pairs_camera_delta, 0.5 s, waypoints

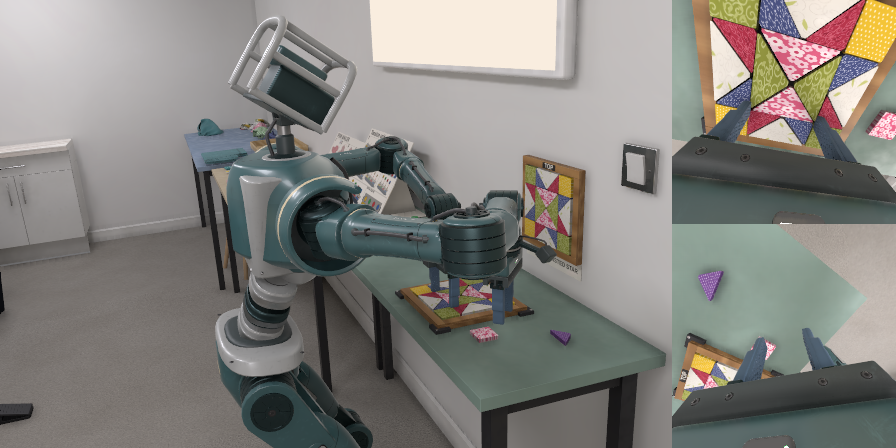R 322 168 1189, 8 95 29, -49 29 -82, 51. L 252 162 1438, 8 95 30, 28 27 -92, 88. Base. Camera 628, -8 -95 -29

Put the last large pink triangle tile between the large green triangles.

R: rotation rx=+0.2 ry=+0.6 rz=+0.1 | L: position x=-8 y=-41 z=+12 rotation rx=+0.0 ry=-0.8 rz=+0.1 | base forward=+0 left=+0 turn_left=+0.0
